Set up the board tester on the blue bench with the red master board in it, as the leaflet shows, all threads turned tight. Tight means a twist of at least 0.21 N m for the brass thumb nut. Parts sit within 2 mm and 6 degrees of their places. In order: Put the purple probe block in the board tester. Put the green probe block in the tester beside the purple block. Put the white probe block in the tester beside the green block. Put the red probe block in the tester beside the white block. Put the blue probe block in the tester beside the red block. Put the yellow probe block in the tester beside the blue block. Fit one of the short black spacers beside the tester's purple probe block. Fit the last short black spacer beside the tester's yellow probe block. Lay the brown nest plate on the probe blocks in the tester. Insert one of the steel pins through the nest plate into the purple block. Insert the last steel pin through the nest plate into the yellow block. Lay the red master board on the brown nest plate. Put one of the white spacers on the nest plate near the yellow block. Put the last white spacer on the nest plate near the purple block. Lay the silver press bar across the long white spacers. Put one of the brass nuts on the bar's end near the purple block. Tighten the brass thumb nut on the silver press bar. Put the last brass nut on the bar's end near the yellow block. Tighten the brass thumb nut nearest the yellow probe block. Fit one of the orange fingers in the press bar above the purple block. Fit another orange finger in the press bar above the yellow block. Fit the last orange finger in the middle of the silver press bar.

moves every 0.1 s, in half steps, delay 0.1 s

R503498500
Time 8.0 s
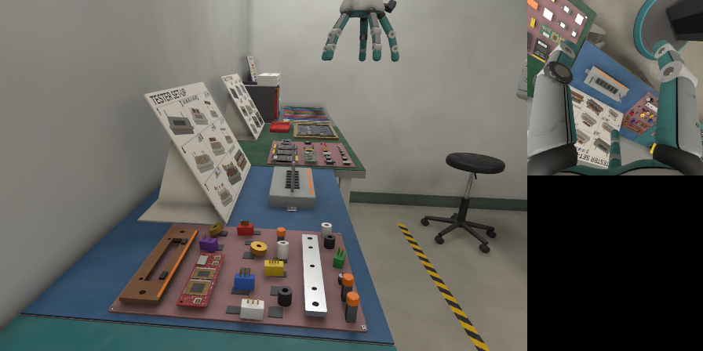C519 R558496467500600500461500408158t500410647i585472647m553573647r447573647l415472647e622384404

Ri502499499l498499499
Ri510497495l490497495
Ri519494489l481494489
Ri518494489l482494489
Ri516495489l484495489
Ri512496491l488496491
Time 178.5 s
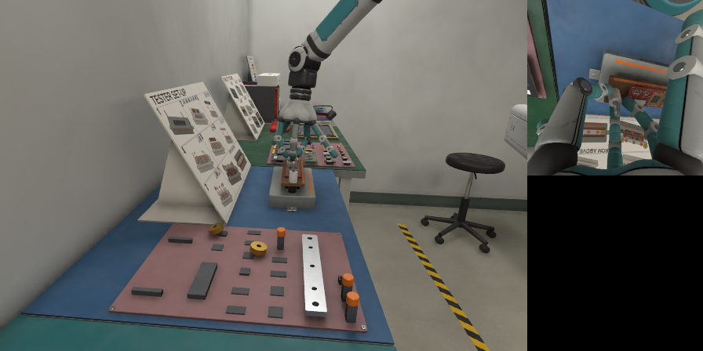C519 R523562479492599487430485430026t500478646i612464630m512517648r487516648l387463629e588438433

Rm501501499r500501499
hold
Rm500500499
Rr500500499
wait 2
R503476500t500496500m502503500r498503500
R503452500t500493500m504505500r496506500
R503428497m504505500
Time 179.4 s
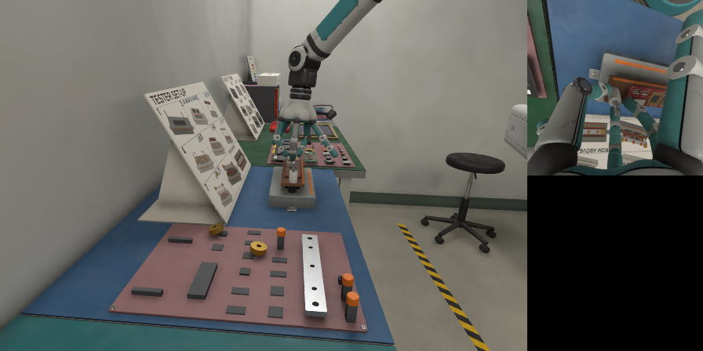C519 R523559480492599488430485430032t500476646i612464630m514519647r486519646l387463629e590435432

R502416491
R501414469500504500500
R500424442500508497500
R499458409500516497500
R499494385501524496500
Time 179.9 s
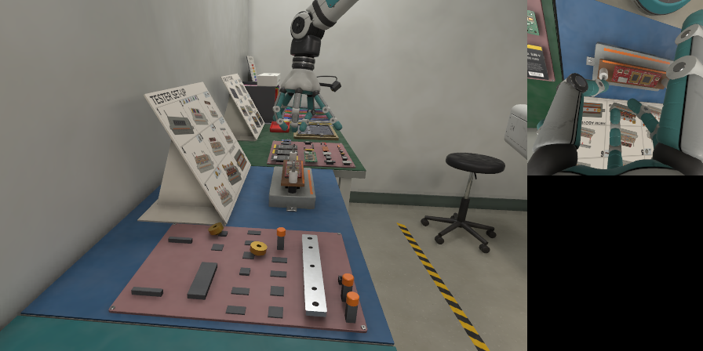C519 R523540473492599488428486432042t500471646i612464630m517524647r483524646l387463629e595426424

R499514372501526496500
R499518372501526496500
R499520372501528496500
R499522372501528496500
R500522374501526498500
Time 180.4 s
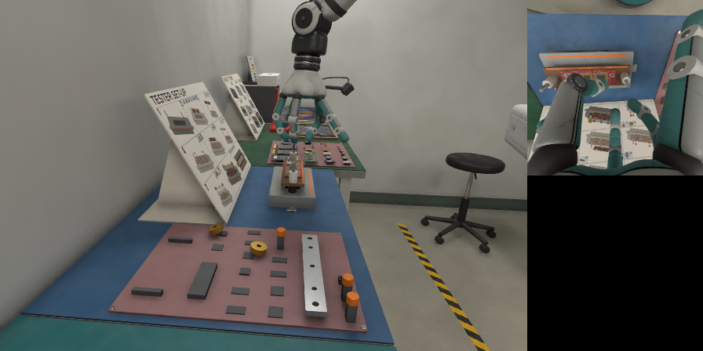C519 R522543440493599492413490451043t500471646i612464630m517524647r483524646l387463629e598417408

R500520374501526498500
R500520374500528497500
R500522374500528497500
R500520374501528498500
R500520374501528498500
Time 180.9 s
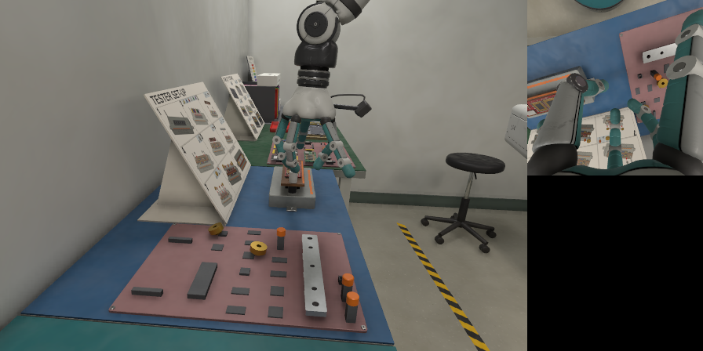C519 R521549405494600496403493475043t500471646i612464630m517524647r483524646l387463629e597415394

R500520374501528498500
R499522375501528498500
R498530382501526498500
R501540395500524500500
R501556422500516500500
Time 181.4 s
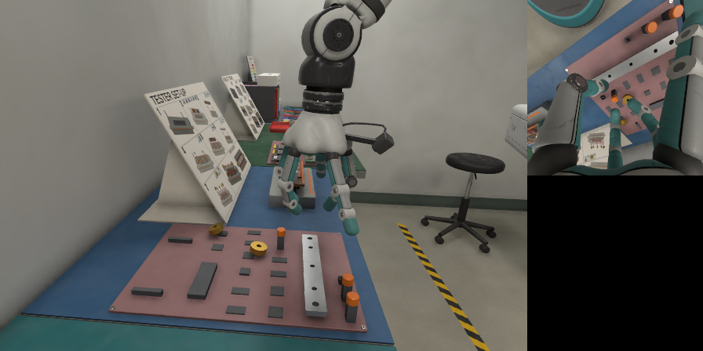C519 R521556371495600500400495500043t500471646i612464630m517524647r483524646l387463629e592418380

R502568449497508500500
R501562474
R501544493499500502500
R503522500
hold
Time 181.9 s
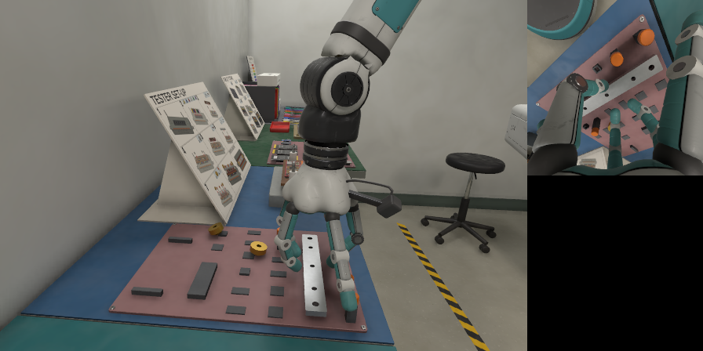C519 R520571358496600500400496508043t500471646i612464630m517524647r483524646l387463629e582426372

hold
hold
hold
hold
R502508501
R502516501501500498500
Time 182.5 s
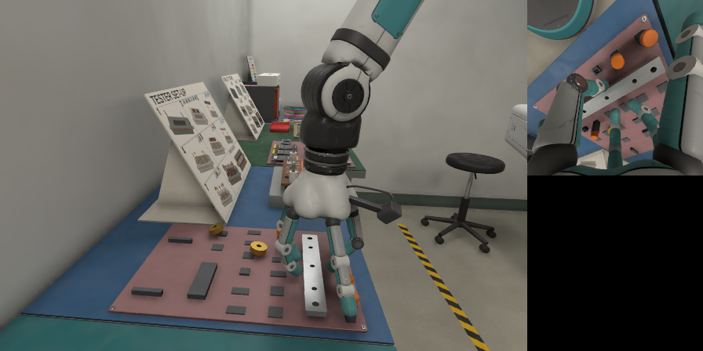C519 R521572358495600500400495508043t500471646i612464630m517524647r483524646l387463629e582427372

R502518501
R502514501
R503508500
R504502501
hold
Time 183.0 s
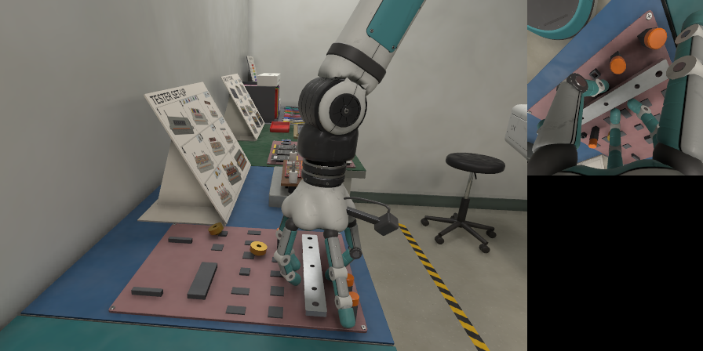C519 R521576358496600501400496508043t500471646i612464630m517524647r483524646l387463629e579429371

hold
Rt500509501m497495501r503495501
hold
Rt500507500m496495501r503495501
Rt500503499m496494500r504495500
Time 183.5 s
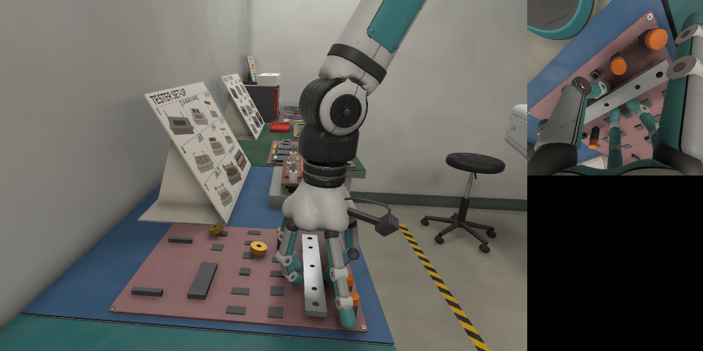C519 R521577358496600501400496508032t500478647i612464630m515520648r485520648l387463629e579429371

Rt500504498m496495500r504495500
R502498501t500505498m496494499r504495500
Rt500507497m495492498r504494500
Rt500508496r504493498
Rt500510496
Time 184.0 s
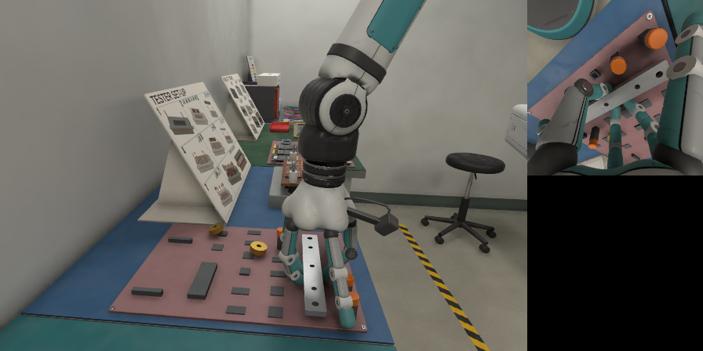C519 R521576358496600501400496508028t500478647i612464630m512518650r488518650l387463629e579429371

Rt500511495m497493497r502493497
hold
hold
R502486501
R503476500
R503472500
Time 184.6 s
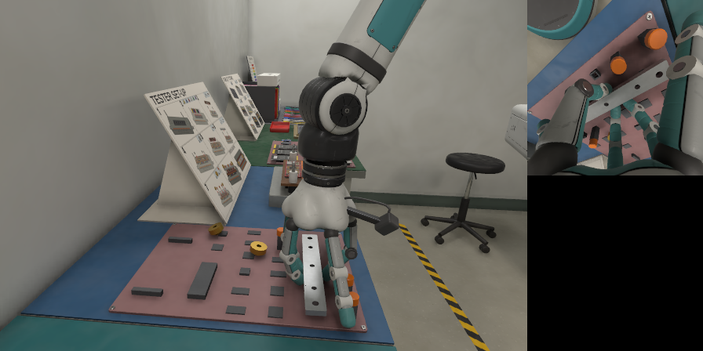C519 R521575358496600501400496508027t500479647i612464630m512518650r488518650l387463629e580428371

R502474501
R502482501
hold
hold
hold
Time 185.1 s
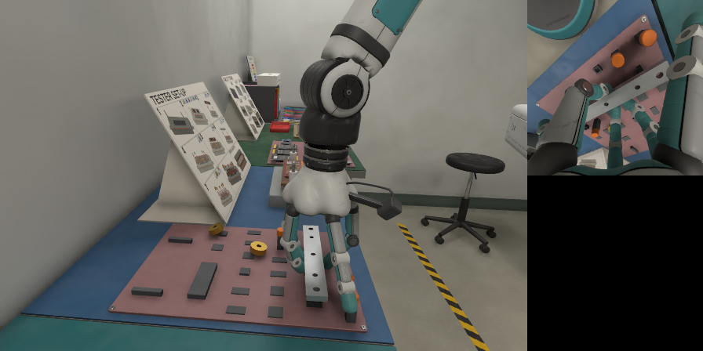C519 R521571358496600501400496508027t500479647i612464630m512518650r488518650l387463629e582426372

R502476504
R502452510
R502430528
R504422551
R500430582
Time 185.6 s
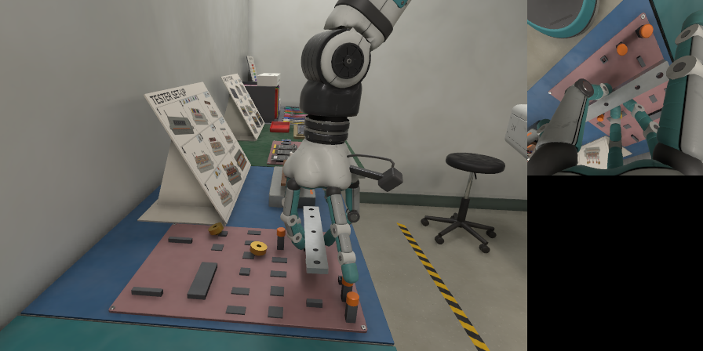C519 R521558364496600501400496508027t500479647i612464630m512518650r488518650l387463629e590419376

R500450608
R501464622
R502470626502500501500
R501470628503500503500
R501470628
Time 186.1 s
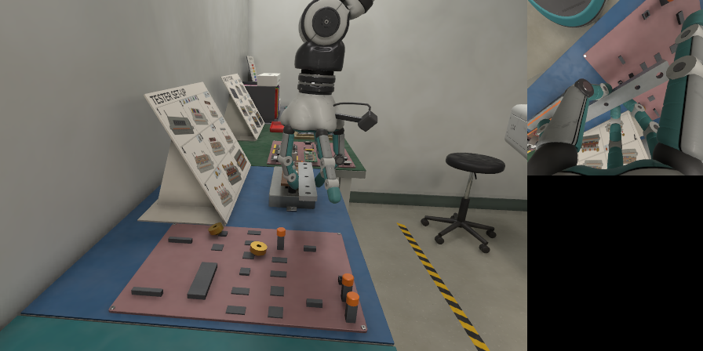C519 R520548396495600501400495508027t500479647i612464630m512518650r488518650l387463629e597415389

R500470629
R500472629
R501472628504500501500
R501472628
R502476626
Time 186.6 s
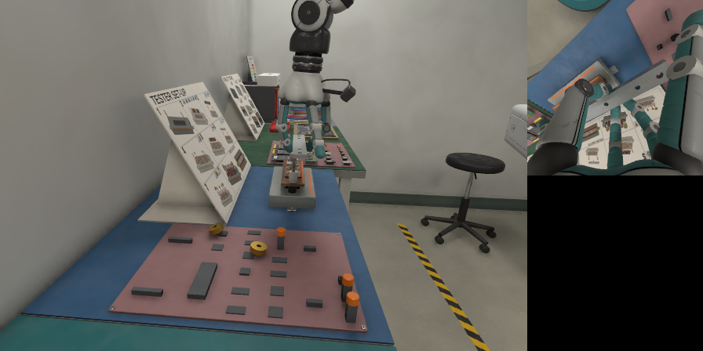C519 R520540431494600502400494508027t500479647i612464630m512518650r488518650l387463629e599415401

R502490620
R502522596502500501500
R501550567
R501554535
R501542511
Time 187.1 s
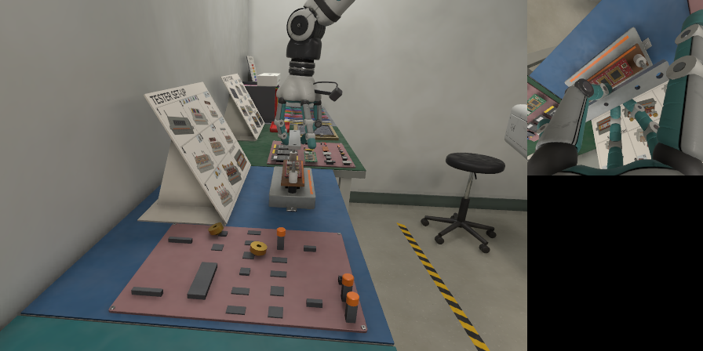C519 R520546453494600502400494508027t500479647i612464630m512518650r488518650l387463629e595420411

R502522501
hold
R503498500
hold
hold
R503502500502500501500
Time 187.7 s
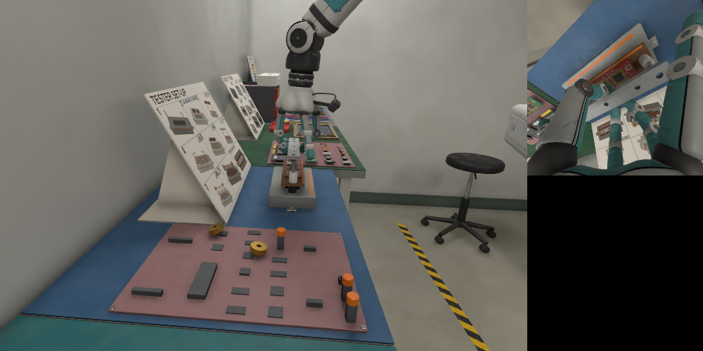C519 R520551453494600503400494508027t500479647i612464630m512518650r488518650l387463629e592423413

R503506500
R503506500
R502504501
R502502501
R503502500
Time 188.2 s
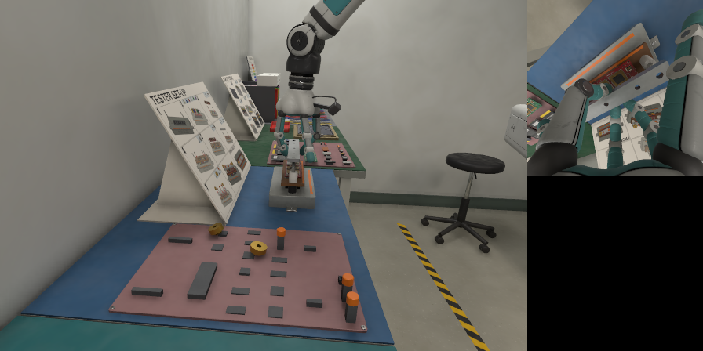C519 R520552453493600503401493507027t500479647i612464630m512518650r488518650l387463629e591423413

R503504500
R503506500
R502510501
R503516500
R503518500
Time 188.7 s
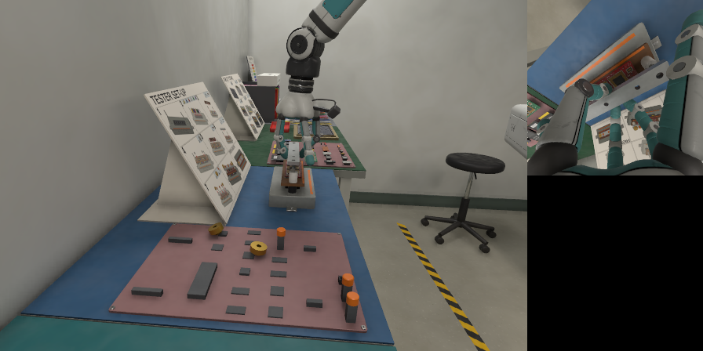C519 R520554453494600503401493507027t500479647i612464630m512518650r488518650l387463629e590424414

R503516500
R502512501
R502506501
hold
R503498500
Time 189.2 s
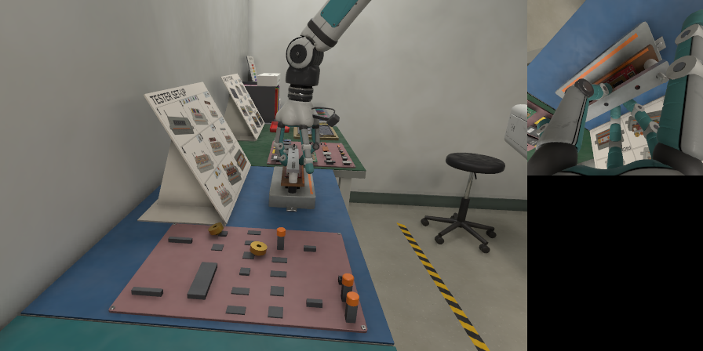C519 R520559453494600503401493507027t500479647i612464630m512518650r488518650l387463629e589426415

hold
hold
Rt500490499m504506500r496506500
Rt500492498m504505500r496505500
Rt500492498m504505500r496505500
Rt500493500m504504500r496505500
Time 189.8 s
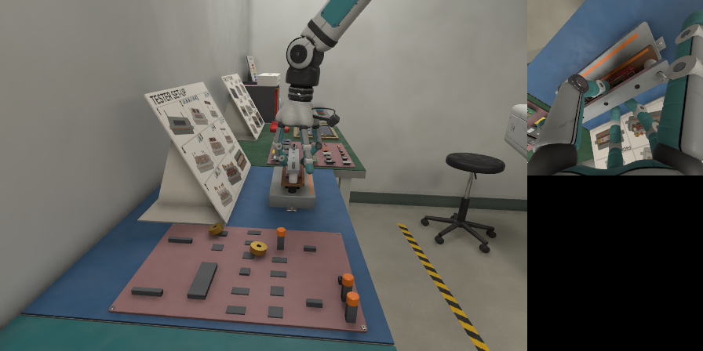C519 R520559453493600503401493507038t500472646i612464630m514522650r485522650l387463629e589426415

Rt500497501m503503499r497503499
Rt500500502m503503499
Rt500502501m501501498r499501498
Rr500500498
hold
Rm500500499
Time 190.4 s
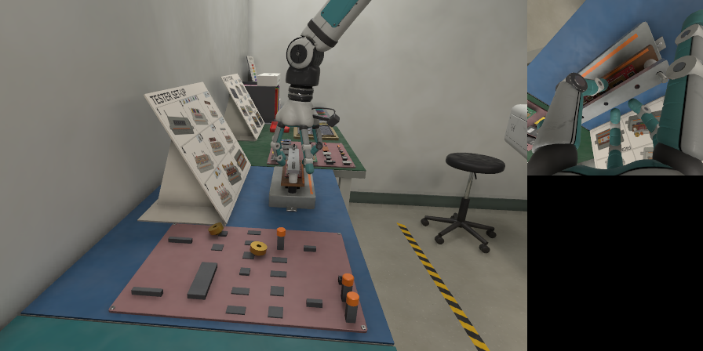C519 R520559453493600503401493507045t500469647i612464630m518525647r483525647l387463629e589426415

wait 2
R501478498t500504500m498497500r501498500
R499456492500498500500t500504499m498496499r502496499l501500501
R495438469500490500500t500501500m500499500r501498500l501500500
R487436444502480501500t500502499m499498499r501498499
R478458412503464500500t500501500m500500501r501500500l499500499
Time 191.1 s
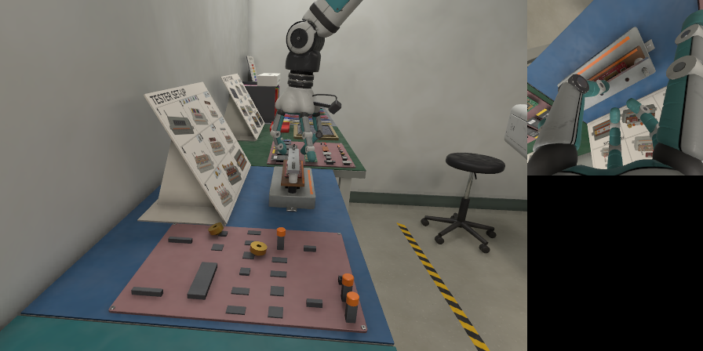C519 R519549449493600503400493502039t500472646i612464630m516522646r484522647l389464631e592422412

R473486390501448498500r500500501l498499498
R470504382501440498500r500500501l498499498
R471510380502438501500l496499496
R471512377503438503500t500499500m500500499
R470512379503440503500r500500499
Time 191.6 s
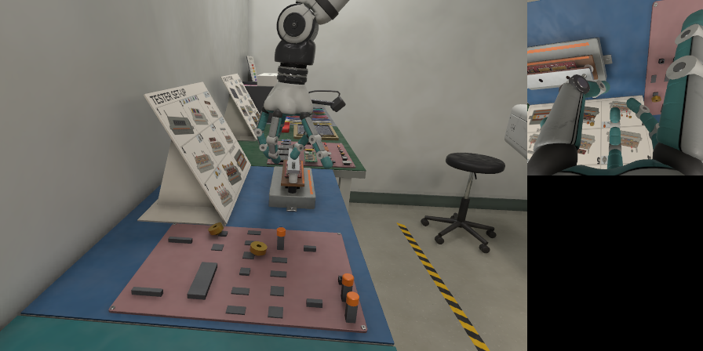C519 R511547418492600502412494453038t500473646i612464630m516522647r484522647l390464632e592419399

R471512380503440500500
R470512382503438500500
R473520387503440503500
R475532397503446503500
R482550423502466501500
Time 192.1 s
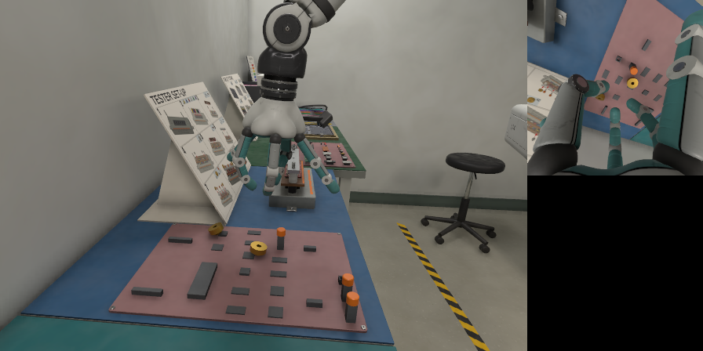C519 R502552386490599502451496413039t500472646i612464630m516522646r484522646l390464632e586422387

R489566451499484502500
R495560478
R501542493
R503520500
hold
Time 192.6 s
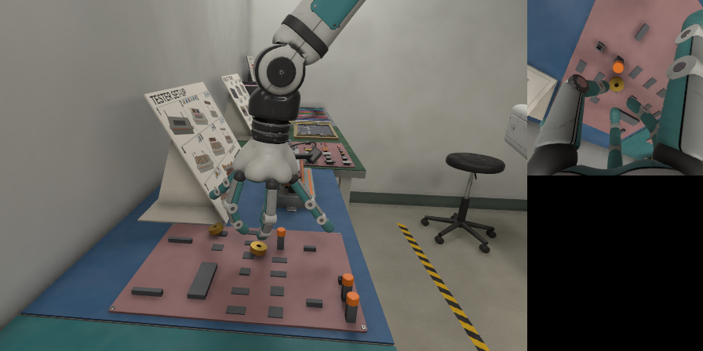C519 R500567377490599501461497408039t500472646i612464630m516522646r484522646l390464632e577430381

hold
hold
hold
R504510501
R504522501500502500500
R503530500
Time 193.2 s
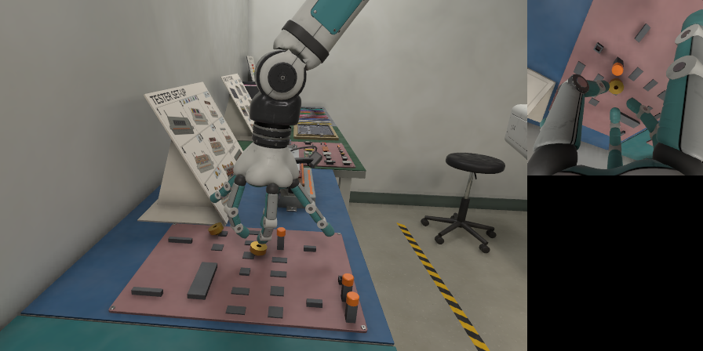C519 R500569377490599500461496408039t500472646i612464630m516522646r484522646l390464632e576431381

R502532501
R502528501
R502522501
R503512500
hold
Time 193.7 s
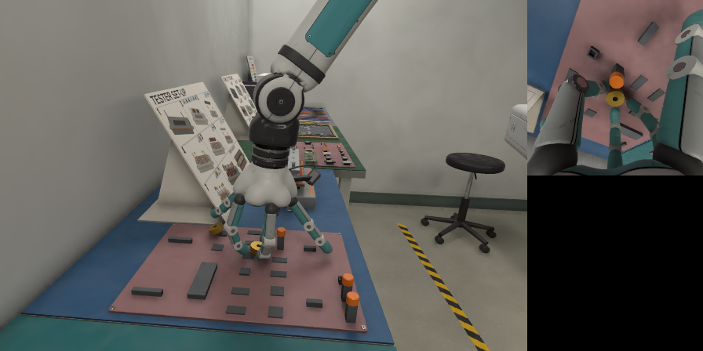C519 R500577377490599501460496408039t500472646i612464630m516522646r484522646l390464632e572436381

hold
hold
Rt500509500m496495500r504495500
hold
Rm496495500r504495500
Rt500504500m496495500r504495500
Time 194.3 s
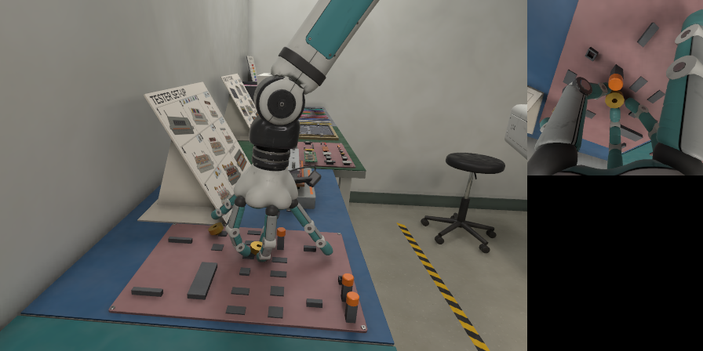C519 R500577377490599501460496408030t500479647i612464630m514519646r486519646l390464632e572436381

Rt500504500m496495500r503495500
Rt500505499r503495500
Rt500506498m496495500r503495500
Rt500508497m496495499r504494499
Rt500508496m495493498r506492497
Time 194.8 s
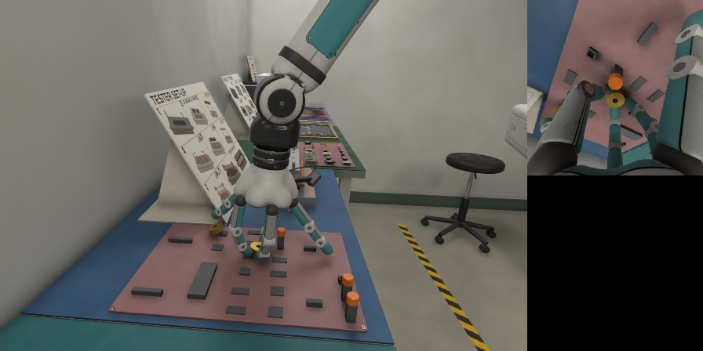C519 R500576376489599500460496408025t500481648i612464630m512517649r488516649l390464632e572436381

Rt500509495m492490495r508490494
hold
hold
R503482503t500502499r503497497l499500499
R503458505t500503498
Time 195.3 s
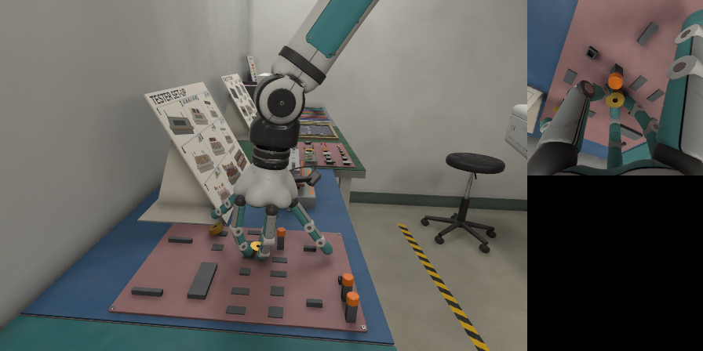C519 R500576376490599500460496408023t500480648i612464630m512516649r488515649l390464631e573435381

R504434511t500505497r505497497
R507422522500498500500t500509495r507496496
R512430553503488497500t500512494r510495495
R519446585504476495500t500514493r512494494
R523462605504470495500
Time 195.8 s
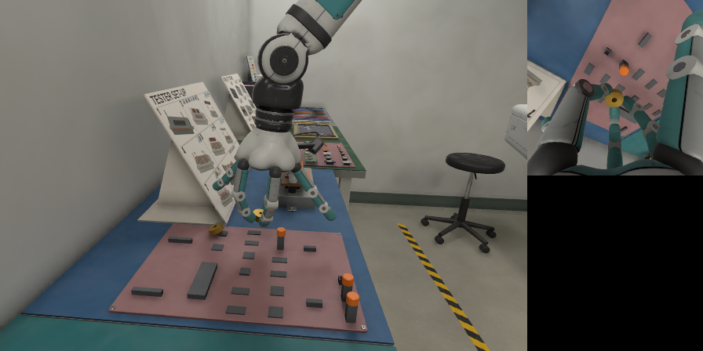C519 R501561382490600501464497407023t500479647i612464630m511515649r488515648l391465633e580427384

R527470613504466495500
R529474617505464494500
R526474617505464494500
R526474617504464493500
R527474616504464493500
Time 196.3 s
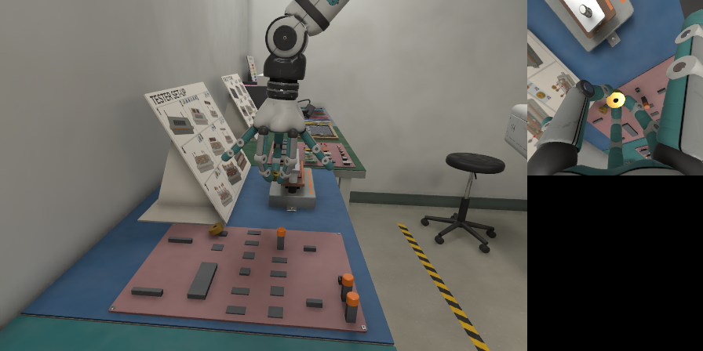C519 R508552416495600502498502400023t500481647i612464630m513516650r491517648l391465633e587422399

R527474616504464495500
R527474616504462495500
R529476617504462493500
R526476617504464493500
R526474617502464494500
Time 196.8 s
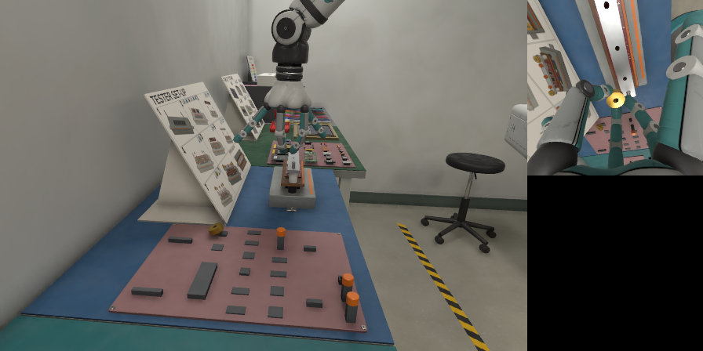C519 R515546447500600503533503406023t500481647i612464630m513516650r491517648l391465633e590423411

R527476613501466493500
R526486604501470493500
R521500589501476496500
R514514560501486498500
R508522528
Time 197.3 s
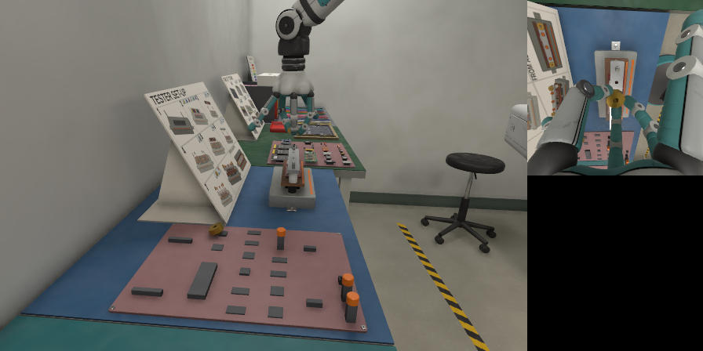C519 R521543473504600504556501417023t500481647i612464630m513516650r491517648l391465633e590427421

R503514508
R503504500
hold
hold
R502506504501500493500
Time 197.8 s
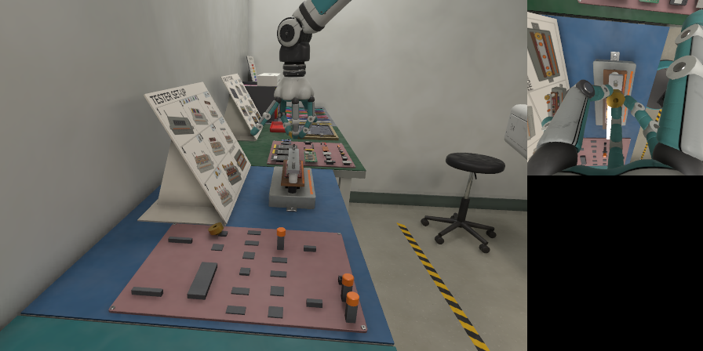C519 R522546477504600505558501418023t500481647i612464630m513516650r491517648l391465633e589429423

R501514508500500487500
R501516508502500486500
R503514508500500487500
R503512505499500492500
R503508503
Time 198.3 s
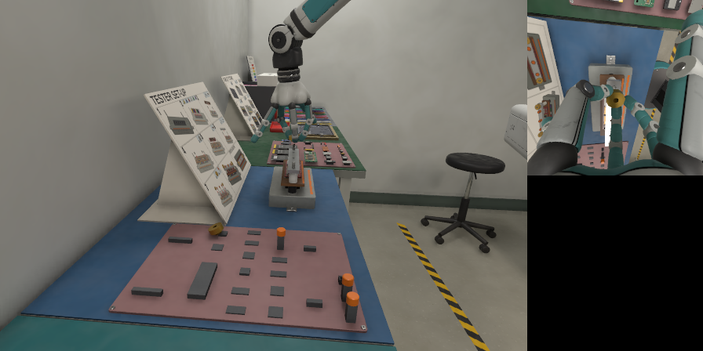C519 R522549479514599505558496418023t500481647i612464630m513516650r491517648l391465633e585435425

R501506498
R501504498
hold
R502500501
R503500500
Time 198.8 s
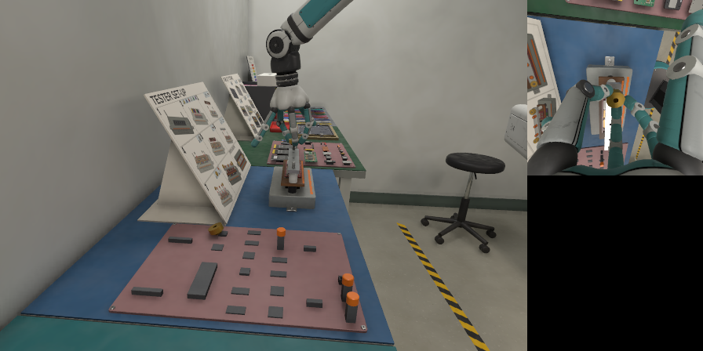C519 R522551479515599505558495418023t500481647i612464630m513516650r491517648l391465633e584436426

R503502500
R503502500
R503502500
R501504498
R500504500
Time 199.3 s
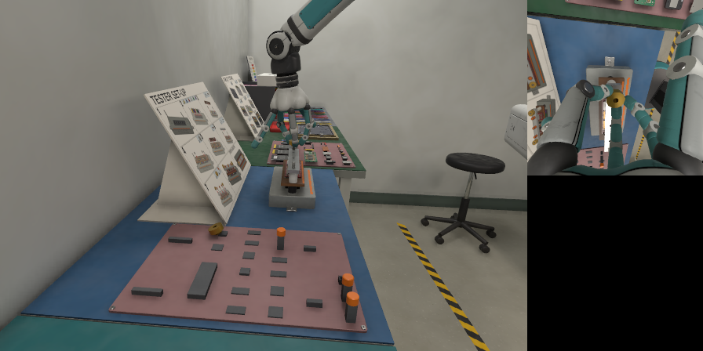C519 R522553479515599505558495418023t500481647i612464630m513516650r491517648l391465633e583437426

R500504500
R503504500
hold
R503502500
hold
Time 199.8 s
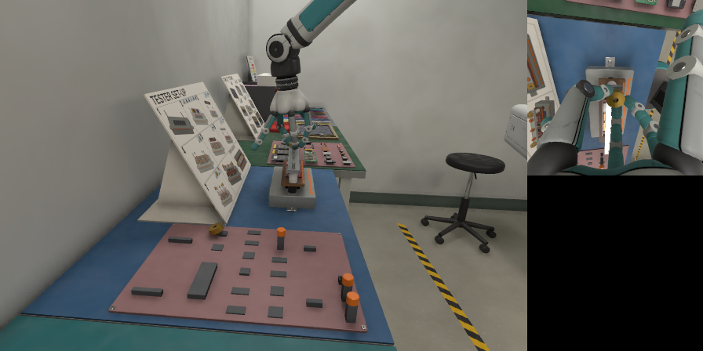C519 R522554479515599505558495418023t500481647i612464630m514516650r491517648l391465633e583437426

hold
Rt500501500m493493496r500496499l499500499
R501500498500498500500m498498499r500499500
Rt500500499m500501500r500501500l499500500
R500500500500498500500t500500499
R503500500500494500500m500501499
R503498500500492503500t500499500m500501500r500501500l500499500
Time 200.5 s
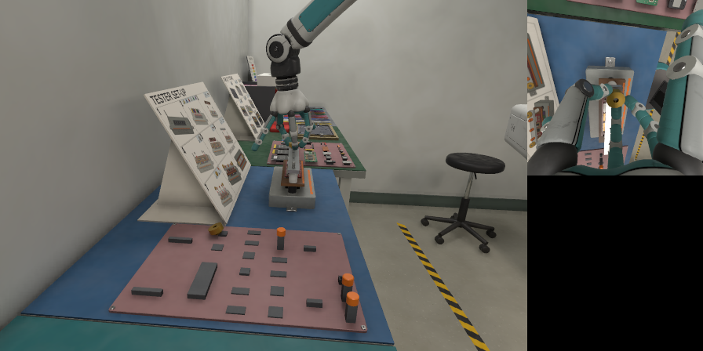C519 R522554479515599505559495419027t500479647i612464630m515517650r490518648l392465633e583438426

R504498501495490512500t500497500m502502500r498503500l502500502
R507498501490490521500t500493500m503506499r495505499l499499499
R507498501490490521500t500494500m503506497r495503499l497499498
R506498502494488516500t500498500m500503497r497501499l496499497
R503498500499490507500t500501500
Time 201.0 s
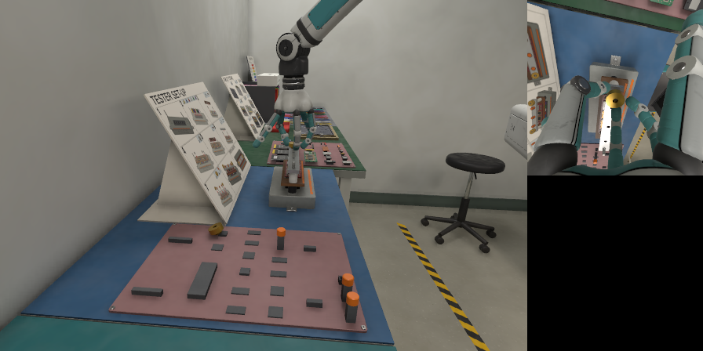C519 R522554479504600501566498425037t500473647i612464630m517521648r486522647l391464633e587434427

R501498498502492501500m498499500r500499500
R500498497m499499500l499500499
Rl498499498
hold
hold
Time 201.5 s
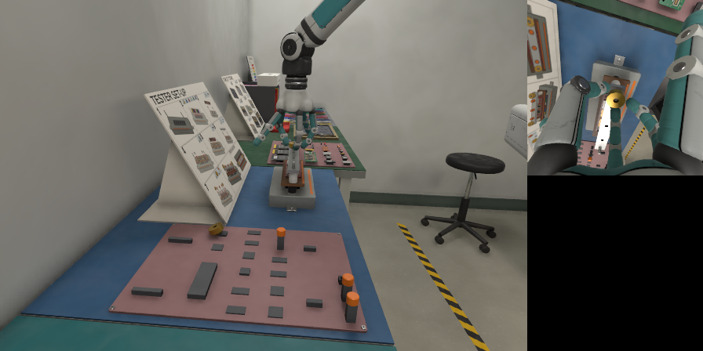C519 R522554479500600501570500429036t500474647i612464630m516521647r485521647l389464631e588433427

hold
Rt500502500m499498500r501498500
Rt500505500m497495500r503495500
R504498501499502502500t500505500
R504498501499504502500t500502499m498498499r502497499
R503498503499508502500t500508496i499500501m495494496r505493496l502501502
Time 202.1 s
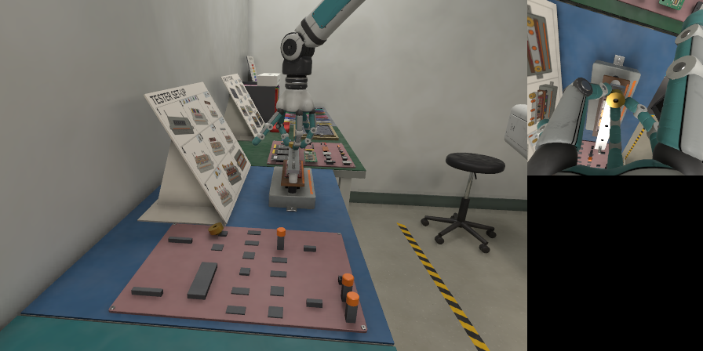C519 R523554479500600500570500428027t500479647i612464630m513517647r488517647l387463629e588433427

R502498501500520500500t500508496i495502505m495494496l506502506
R503498500500554500500t500508497i492503507l507502506
R501498498500586500500t500509496m495493496r505492495l507502506
R503498500500602500500i494502505m494493496r505492495l506502505
R503498500500606500500i495501504l504502503
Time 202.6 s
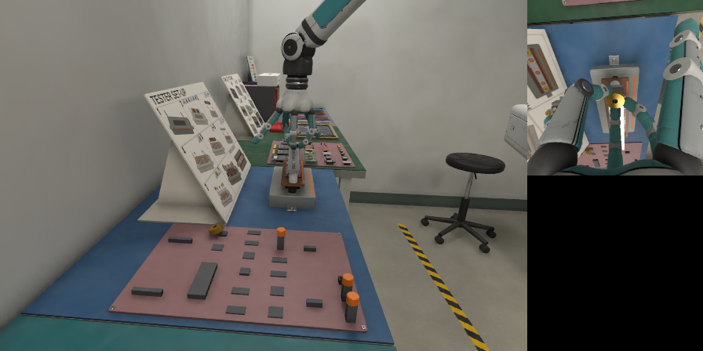C519 R522554479500600500529500404024t500480646i605466636m512516646r489516646l396466637e588433427

R503496500500606500500r505492496
R503496500500606500500i497501502l502501501
R503498500500606500500r505493496l503501502
R503498500500604500500t500508496l504501503
R503496500500604500500i498501501m495494497l505501503
